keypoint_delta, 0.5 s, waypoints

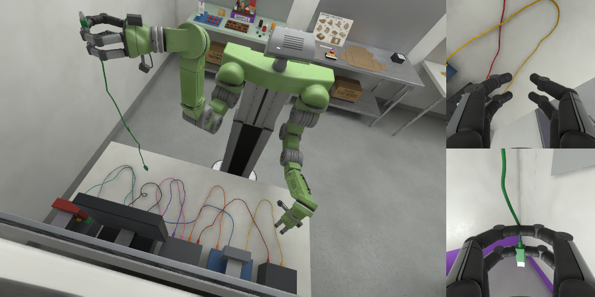R -288 276 484, -98 -2 -20, 20 0 -98, 0, tips 19 -7 129, 18 4 130, -18 12 128, -18 -13 129. L 438 989 270, 3 100 -4, 80 0 60, 28, tips 19 22 146, 18 -22 146, -18 -22 146, -18 22 146. Base. Camera 1124, 11 81 58, 99 -14 0

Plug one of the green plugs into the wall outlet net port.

R500500500t499522483i500468467m500469473r500533472 L500500500504500503497500497t500500500i500500500m500500500r500500500 B500500500
